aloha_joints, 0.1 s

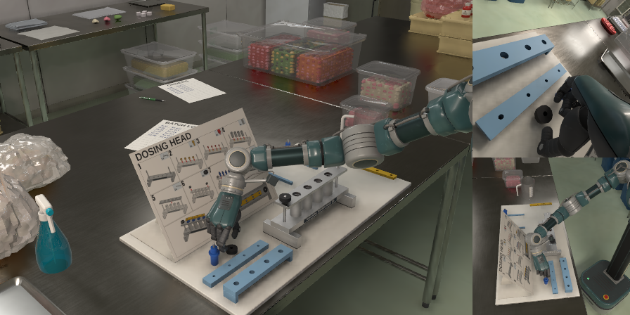R joints 50 21 -41 46 79 -72 -76, 634 -116 34, 0 1 -100, 16 99 1, 28, tips 16 17 107, 16 76 107, 6 44 75, -10 40 66, -21 39 60. Torso joints 775. Base. Camera 343 966 861, 22 -87 -45, -97 -24 -1
[0.872, 0.361, -0.722, 0.811, 1.381, -1.263, -1.332, 0.29, 0.016, 0.017, 0.107, 0.016, 0.076, 0.107, 0.006, 0.044, 0.075, -0.010, 0.040, 0.066, -0.021, 0.039, 0.060, 0.775, 0.000, 0.000, 0.000]

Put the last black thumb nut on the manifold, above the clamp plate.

[0.862, 0.347, -0.721, 0.780, 1.378, -1.243, -1.359, 0.29, 0.016, 0.017, 0.106, 0.016, 0.077, 0.107, 0.006, 0.044, 0.075, -0.010, 0.040, 0.066, -0.021, 0.039, 0.060, 0.775, 0.000, 0.000, 0.000]
